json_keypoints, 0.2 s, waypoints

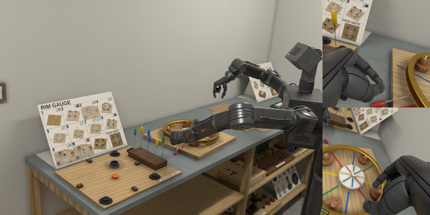R 460 -236 253, -1 11 -99, 95 30 2, 15, tips 12 20 104, 12 59 106, 5 36 62, -8 34 55, -18 33 50. L 613 91 94, 2 -78 -62, -100 -4 1, 0, tips 14 -38 102, 14 -47 104, 6 -37 54, -8 -34 49, -18 -32 46. Base. Camera 325 1698 787, 22 -92 -31, -97 -25 7
{"right": {"points": [461.6, -249.2, 372.0, 443.3, -241.2, 252.3, 476.9, -230.8, 253.1], "thumb": [12.3, 20.0, 104.1], "index": [12.4, 59.2, 105.8], "middle": [4.9, 36.3, 62.1], "ring": [-8.3, 33.6, 55.3], "little": [-18.1, 32.9, 49.8]}, "left": {"points": [610.6, 185.2, 168.7, 603.5, 91.1, 93.8, 623.5, 91.8, 93.7], "thumb": [13.5, -37.6, 102.3], "index": [14.0, -46.6, 104.1], "middle": [5.7, -37.0, 53.7], "ring": [-8.2, -34.3, 48.7], "little": [-18.1, -31.8, 46.0]}, "base": [0.0, 0.0, 0.000]}

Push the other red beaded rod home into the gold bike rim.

{"right": {"points": [461.4, -249.5, 371.7, 443.4, -241.4, 252.1, 476.8, -230.9, 252.9], "thumb": [11.9, 19.0, 104.1], "index": [12.2, 58.5, 105.0], "middle": [4.8, 36.5, 62.3], "ring": [-8.3, 34.3, 55.1], "little": [-17.1, 32.8, 49.4]}, "left": {"points": [611.6, 187.3, 160.2, 604.3, 93.0, 85.7, 624.8, 93.7, 85.7], "thumb": [13.7, -38.2, 101.9], "index": [13.8, -46.5, 103.9], "middle": [5.6, -36.5, 55.7], "ring": [-8.2, -34.4, 50.5], "little": [-17.5, -32.3, 47.0]}, "base": [0.0, 0.1, 0.000]}
